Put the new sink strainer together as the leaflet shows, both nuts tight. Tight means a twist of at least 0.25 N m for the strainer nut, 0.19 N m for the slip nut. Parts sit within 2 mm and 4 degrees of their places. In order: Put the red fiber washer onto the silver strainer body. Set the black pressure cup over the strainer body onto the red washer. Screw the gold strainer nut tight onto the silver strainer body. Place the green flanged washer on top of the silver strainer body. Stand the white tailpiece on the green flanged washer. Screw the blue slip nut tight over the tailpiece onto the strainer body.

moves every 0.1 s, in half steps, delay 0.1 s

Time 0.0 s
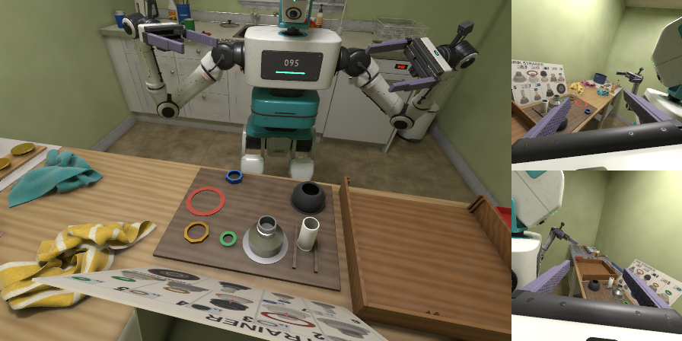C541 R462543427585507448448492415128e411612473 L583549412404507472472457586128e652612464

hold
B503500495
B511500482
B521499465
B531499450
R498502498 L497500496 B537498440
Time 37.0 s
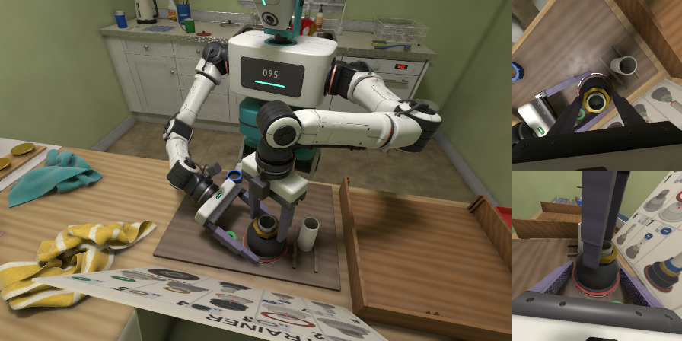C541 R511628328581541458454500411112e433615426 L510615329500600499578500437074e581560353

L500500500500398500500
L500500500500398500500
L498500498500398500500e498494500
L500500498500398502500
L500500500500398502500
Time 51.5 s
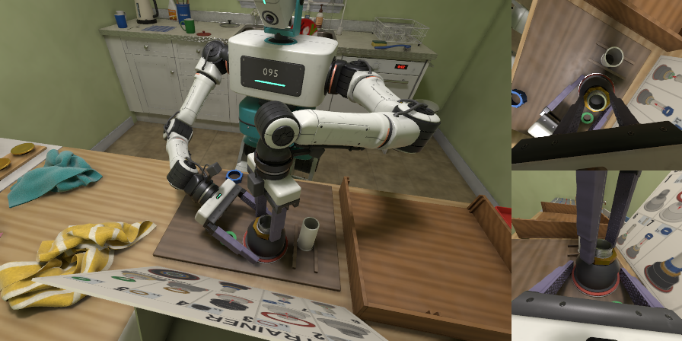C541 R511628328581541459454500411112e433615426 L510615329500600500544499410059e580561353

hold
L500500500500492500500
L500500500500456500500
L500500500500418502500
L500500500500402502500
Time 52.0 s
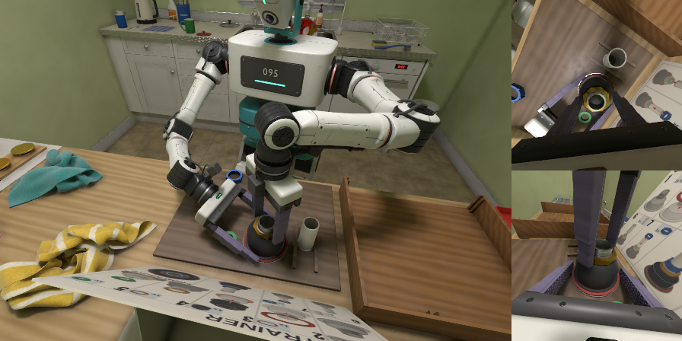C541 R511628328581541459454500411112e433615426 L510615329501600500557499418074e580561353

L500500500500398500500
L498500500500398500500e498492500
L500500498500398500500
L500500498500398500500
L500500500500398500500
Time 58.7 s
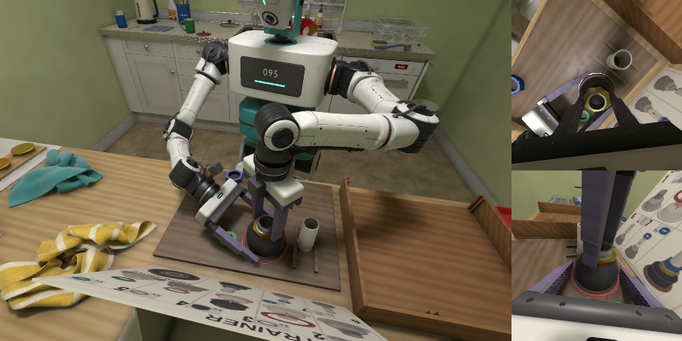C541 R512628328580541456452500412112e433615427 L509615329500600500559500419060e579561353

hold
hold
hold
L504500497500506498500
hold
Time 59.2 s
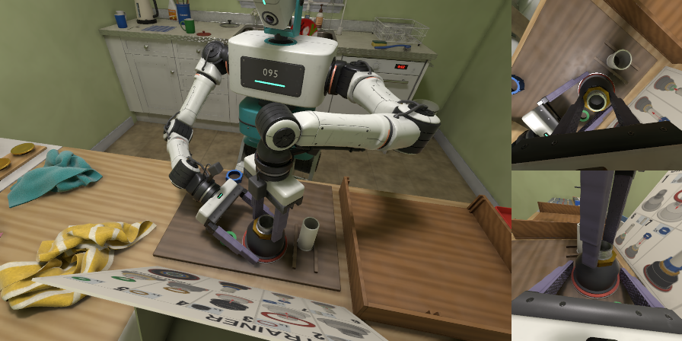C541 R512628328580541457453500412112e433615427 L510615329500600500558500419072e580561353

hold
hold
hold
R496506503502500502516
hold
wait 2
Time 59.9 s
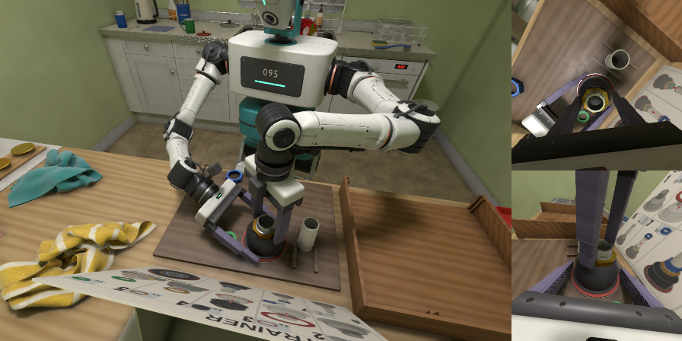C541 R512628328581541458454500411112e433615426 L510615329500600500557500418074e580561353

hold
hold
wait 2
L500502500500458500500
L500502500500416500500
L500500500500404500500e500494500
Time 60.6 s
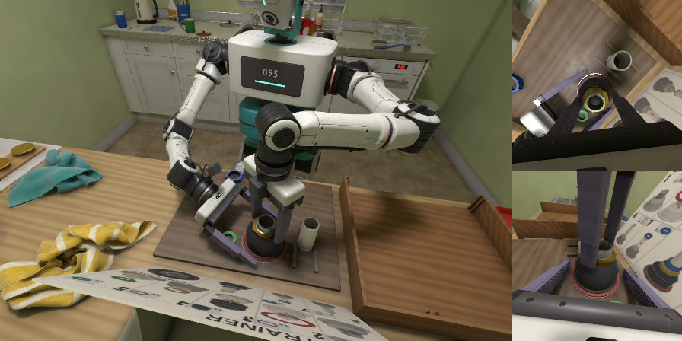C541 R511628328581541458454500411128e433615426 L510615329500600500567500426074e580561353

L500500500500404500500
L500500500500402500500
L500500500500402500500
L500500498500402500500
R496504503 L500500498500402500500
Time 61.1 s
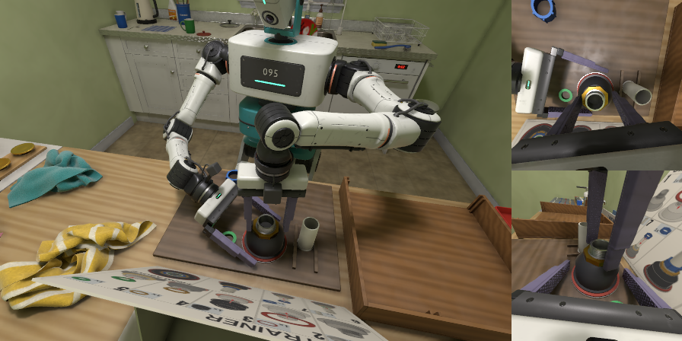C541 R511628328581541458454500411128e433615426 L510615329500600500600500509074e580560353

R475496512505502507500 L500500500500402500500
R452486521508508515500 L500500500500402500500
R435472525511512521500 L500500500498402500500
R427466529516514526460 L500498500498408502500
R428464522518514528460e455450494 L504484497501434506500
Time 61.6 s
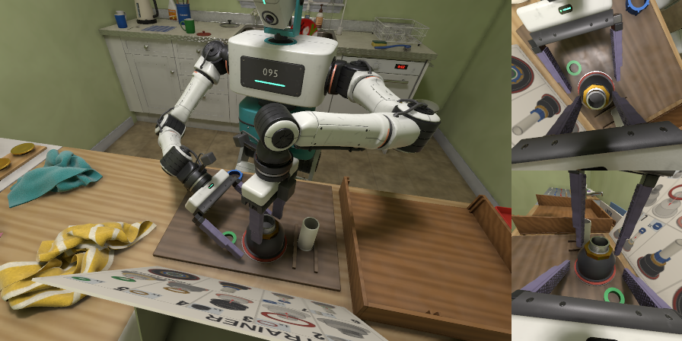C541 R502625332574551456449500414128e425611429 L510615329501600500551500586074e580560353

R432460516518514528460e469446484 L507470495503464508500e519484503
R438450503520516525500 L515462490504472512500
R450446489520514523460 L520464485502470514500
R478468475515510518462 L526470482500468514500
R502490471510506513500 L527474480500468514500
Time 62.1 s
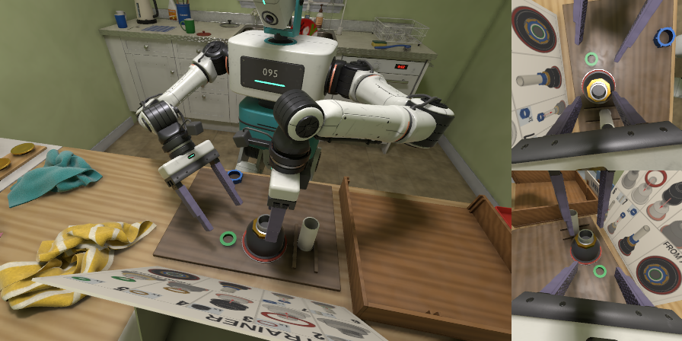C541 R484613335552575458437500422088e417594423 L513608327492600500509500600074e587558353

R507500479505504507500 L527478480500468516500
R505500489 L527482480498468516500
L527486478496468515500
R500500498 L529488478496468515500
L529488478496466515500
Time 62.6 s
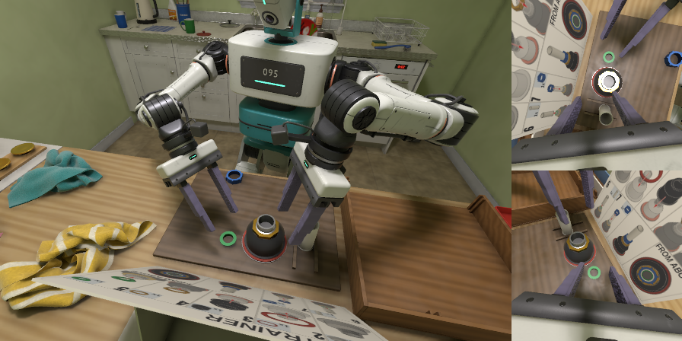C541 R485611330546580461434500424060e421589417 L520602321477597494477501597074e600558356

L529488476496466513500
L529490476494468513500
L531490475492468513500
L533492475492468513500
L533494475492468511500
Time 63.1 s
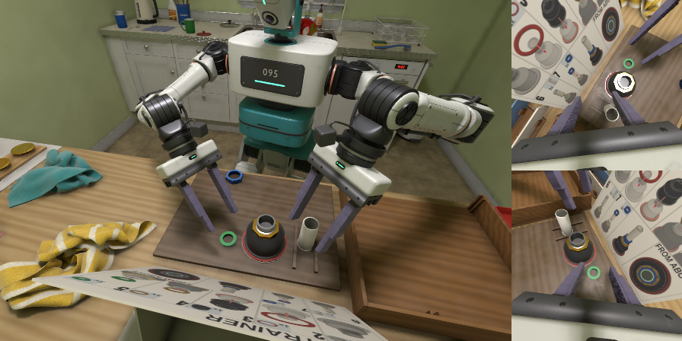C541 R485612330546580461435500424060e421589417 L529599314469593480447501585074e613560361

L536494473492468511500
L538496470490468512500
L542500470489468510500
L542504472489468508500
L533512477491474507500
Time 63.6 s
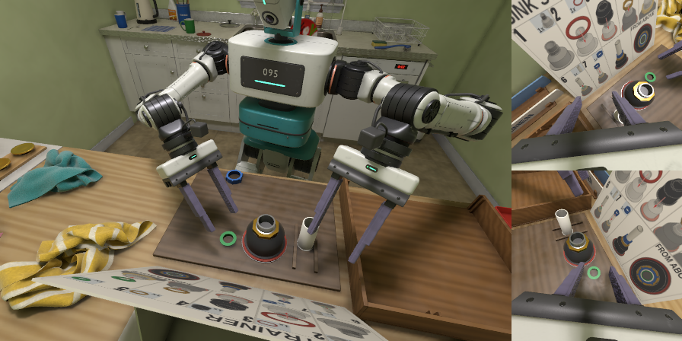C541 R485611330546580460435500424060e421589417 L539598306468586462424500565074e623562368

L522516483493482505500
L513512490496490503500
hold
hold
hold
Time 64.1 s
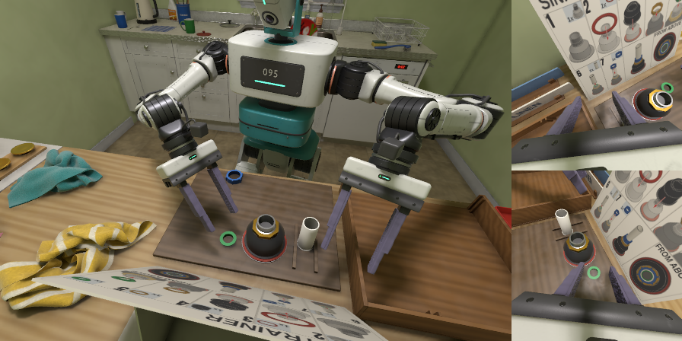C541 R485612330546580460434500424060e421589417 L545600302470583452415500552074e627564371

R506520499
R512540496
R513552494
R511552494500500502500
R510544497
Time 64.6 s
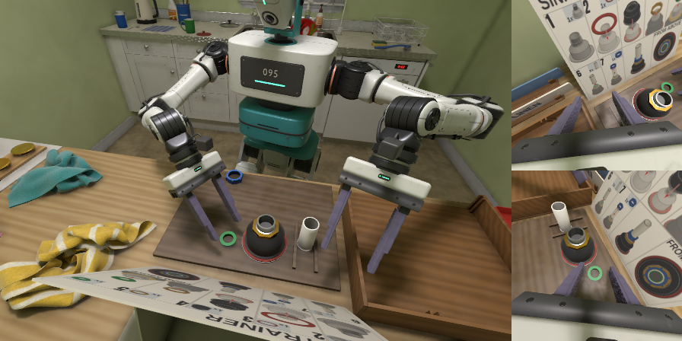C541 R487620329546580461434500424060e422592418 L545600302470583452415500552074e627564371

R506530497
R502524500
R502518500
R500510498
hold
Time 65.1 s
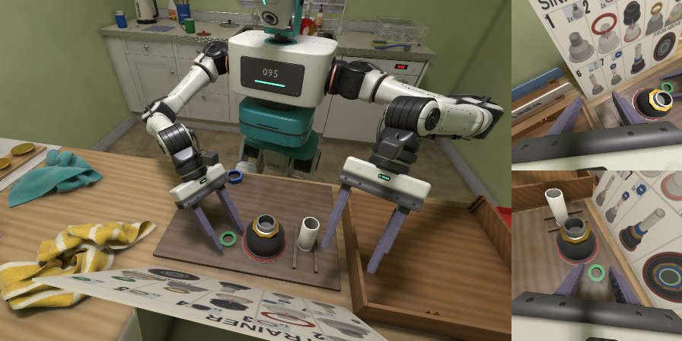C541 R488628329545580461434500424060e424596419 L545600302470583452415500553074e627564371

R500500500
R500500502500502500476
hold
R500500500
hold
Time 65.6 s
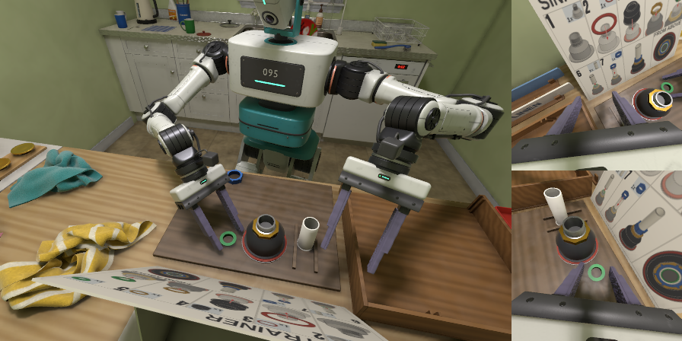C541 R488628329545580460434500425060e423596419 L545600302470583452415500553074e627564371

hold
hold
R500500500500498500492
hold
hold
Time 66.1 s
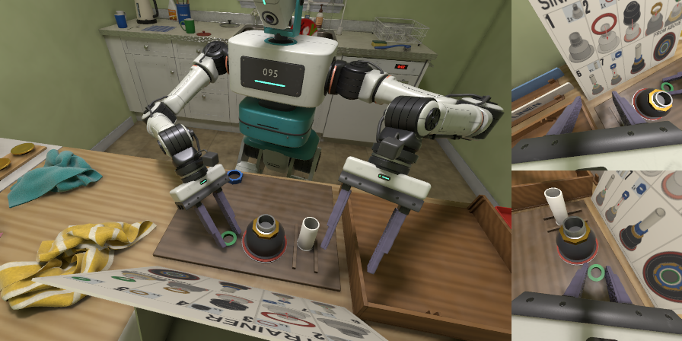C541 R488628329545580461434500424041e424596419 L545600302470583452415500553074e627564371

R504470501500508500504
R511440505500516500500
R524422513500522500500
R537416521500528500500
R548418527500530500500
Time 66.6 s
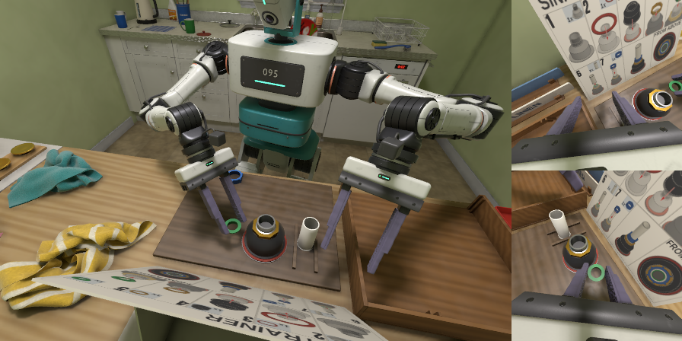C541 R492614331539580455425500434041e423592417 L545600302470583453415500553074e627564371

R555428533502530500500e532470469
R549458529502522500500
R537484521500514500500
R522498511500508500500
R509500505
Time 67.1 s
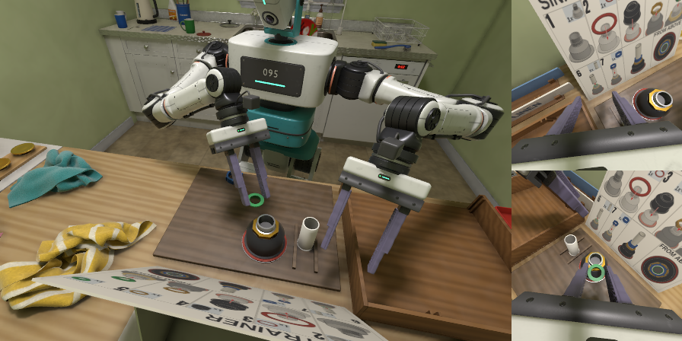C541 R504602338529580447412499452041e430585410 L545600302470583453415500553074e627564371

R502500502
hold
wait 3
R510504482
R519506463
R524506456
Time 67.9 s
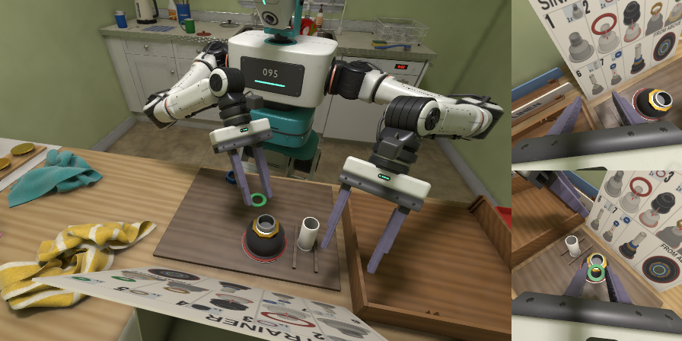C541 R505602336528580448412500452041e432584409 L545600302470583452415500553074e627564371

R524508458
R514512474
R506514487
R501514496
R500512500
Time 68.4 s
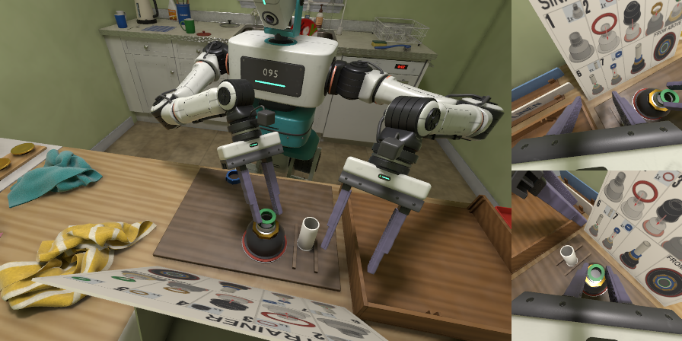C541 R510605328528580448412500452041e438583406 L545600302470583452415500553074e627564371

R500510502
R500510500
R500510500
R500510500
R500508500
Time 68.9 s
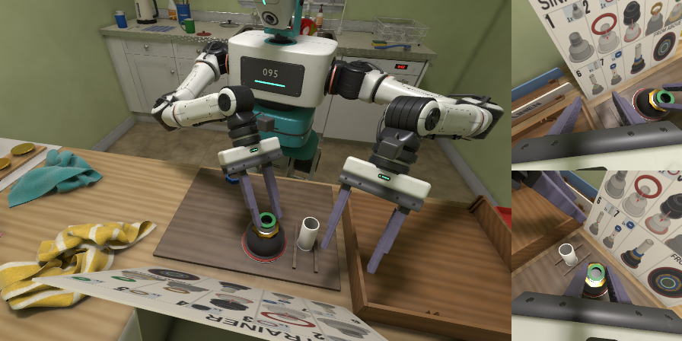C541 R510608328528580447412500452041e438585406 L545600302470583452415500553074e627564371

hold
hold
R500504500500500500516
hold
hold
hold
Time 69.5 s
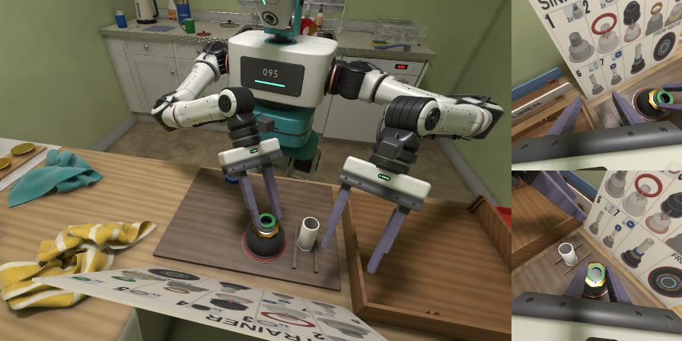C541 R510608328528580447412499452041e438585407 L545600302470583452415500553074e627564371

hold
hold
R500498500
hold
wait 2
R503476506 L510492488
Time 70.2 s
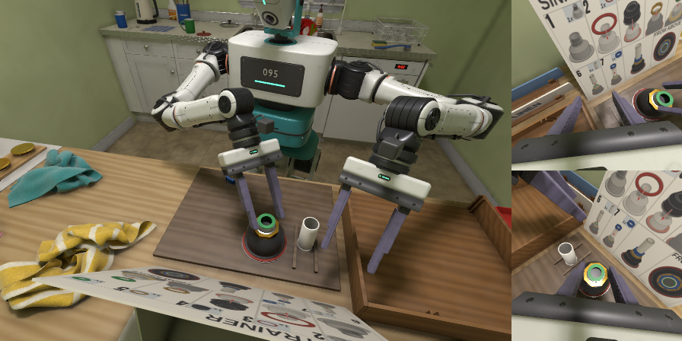C541 R510609328528580447412499452057e438586407 L545600302470583452415500553074e627564371

R510454513500498498503 L525484476
R537452521 L536478467
R566466525500496500500 L541480462
R582494521498496500500 L536490467
R580520511498496498500 L525500476e505494505
